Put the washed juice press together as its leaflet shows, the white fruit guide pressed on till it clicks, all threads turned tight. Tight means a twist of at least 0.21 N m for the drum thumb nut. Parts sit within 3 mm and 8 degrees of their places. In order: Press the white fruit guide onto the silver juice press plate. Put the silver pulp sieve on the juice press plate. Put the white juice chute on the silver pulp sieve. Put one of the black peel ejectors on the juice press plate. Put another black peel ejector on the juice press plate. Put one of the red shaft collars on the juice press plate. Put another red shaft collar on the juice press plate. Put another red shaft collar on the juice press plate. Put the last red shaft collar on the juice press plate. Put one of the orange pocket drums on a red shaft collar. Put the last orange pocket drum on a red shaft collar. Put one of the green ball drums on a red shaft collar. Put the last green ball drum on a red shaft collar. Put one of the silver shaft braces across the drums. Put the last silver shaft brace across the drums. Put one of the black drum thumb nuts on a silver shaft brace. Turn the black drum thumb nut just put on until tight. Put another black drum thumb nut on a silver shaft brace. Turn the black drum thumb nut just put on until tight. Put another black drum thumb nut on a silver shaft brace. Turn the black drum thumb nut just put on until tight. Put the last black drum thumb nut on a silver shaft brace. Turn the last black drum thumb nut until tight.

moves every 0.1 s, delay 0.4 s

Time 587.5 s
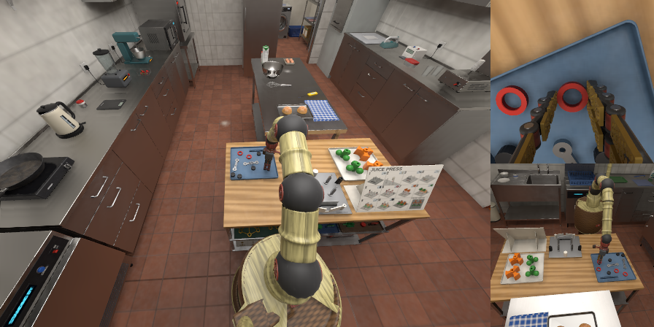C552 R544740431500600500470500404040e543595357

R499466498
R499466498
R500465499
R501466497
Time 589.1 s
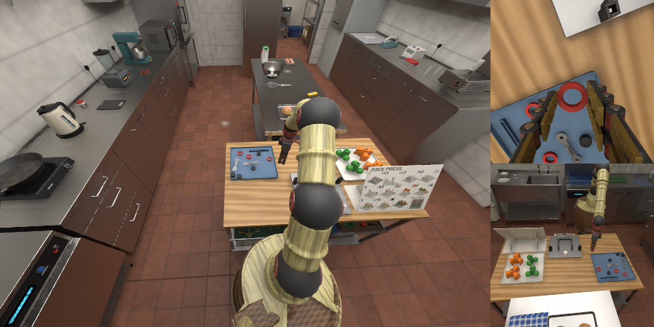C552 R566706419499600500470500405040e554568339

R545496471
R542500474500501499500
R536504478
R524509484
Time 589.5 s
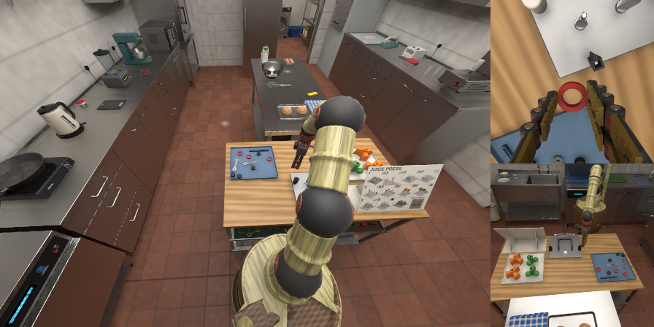C551 R585703408499600500468500405040e563564332

R513510491
R505507496
hold
hold
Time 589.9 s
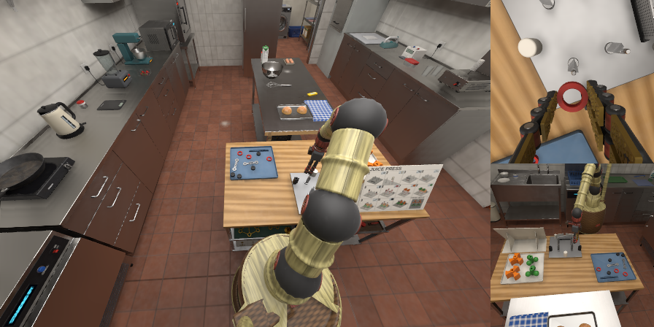C551 R602704398499600500467500405040e570563327

R499498498
hold
hold
R500504499
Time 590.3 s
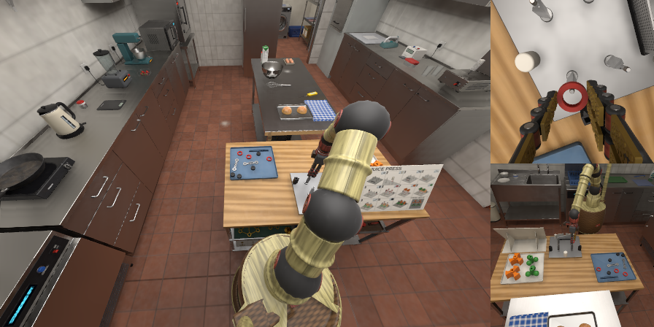C551 R605707396500600499467499405040e573565327

R500510500
R500516499
R500517499
R499519498
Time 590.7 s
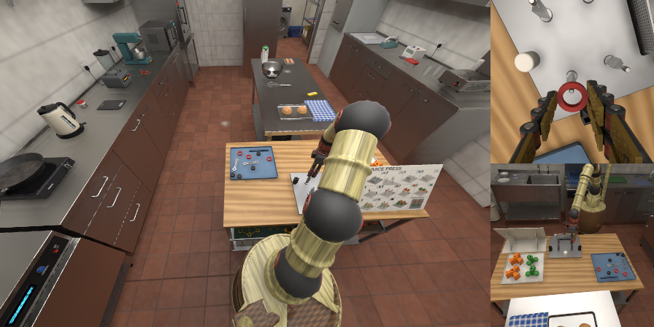C551 R605707396500600500467499405040e573564327

R499520499
R499525499
R500529499500500500500
R500530499
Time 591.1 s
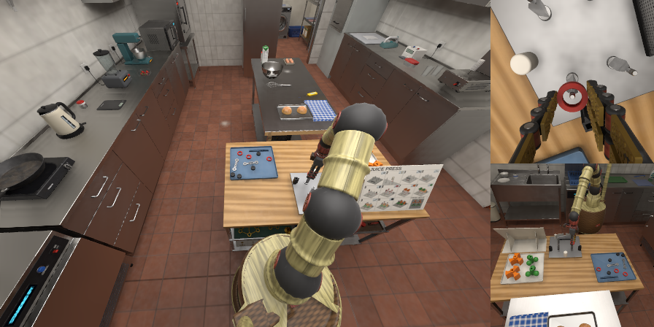C551 R606713396499600499467499405040e574568330

R499528498
R499521498
R499514498
R499510499
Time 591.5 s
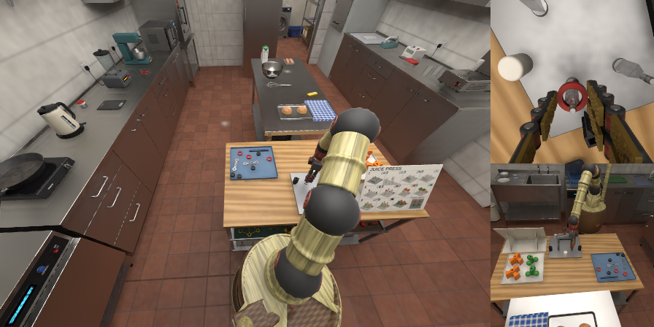C551 R606724396499600499467499406040e576574334

R499508498
R500504499
R500501499
hold
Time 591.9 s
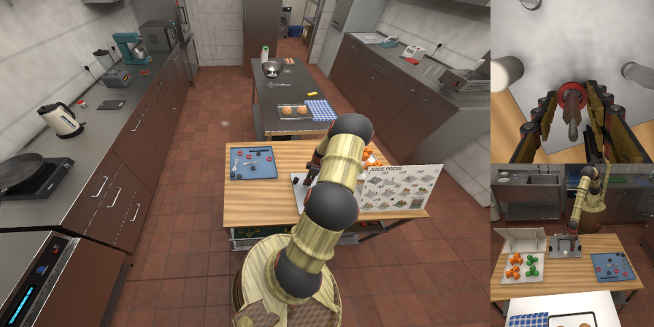C551 R605733395499600499467499406040e578580338

hold
R499499499500500500513
hold
hold
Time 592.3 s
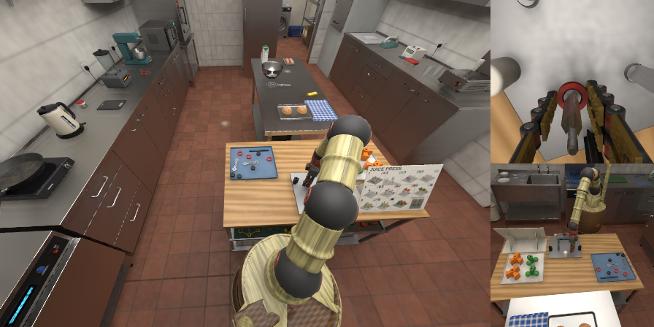C551 R605736396499600499467499406040e578582339

hold
hold
hold
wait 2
R500491499
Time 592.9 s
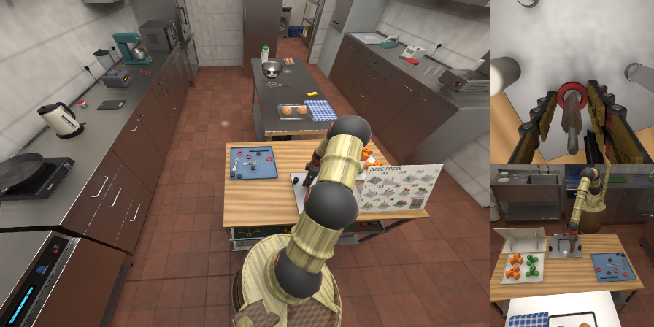C551 R605736396500600499467499406045e578582339

R500478499
R500464499
R499455498
R499451498
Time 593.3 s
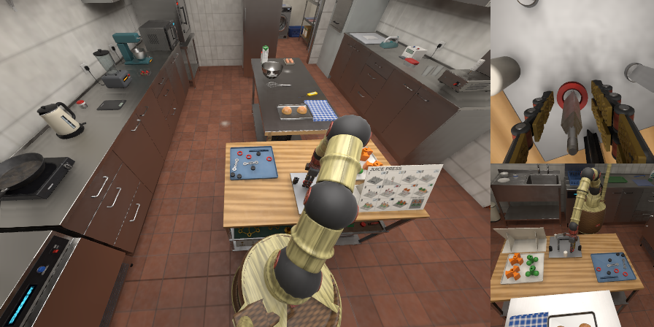C551 R605736396499600499467499406053e578582339

R500449499
R494454504
R484462515
R472473526
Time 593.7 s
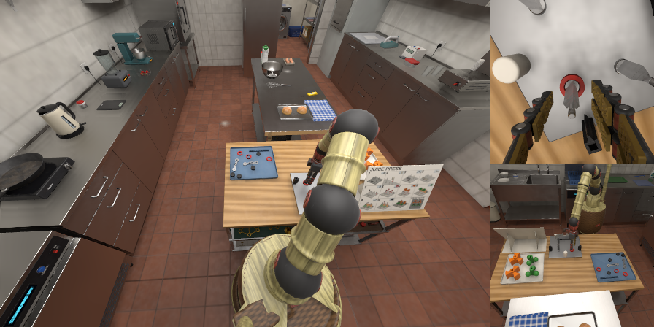C551 R605722395500600500467500406053e576575334

R464484534
R460493538500499500500
R459497539
R459498539
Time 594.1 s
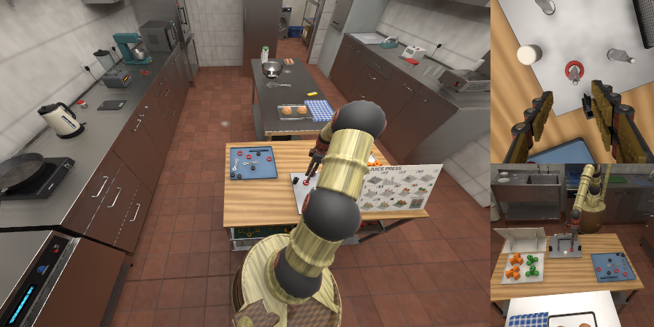C551 R601706400500600500467500406053e571565329

R458498539501499501500
R458499539
R458500539501499500500
R458500539501499500500
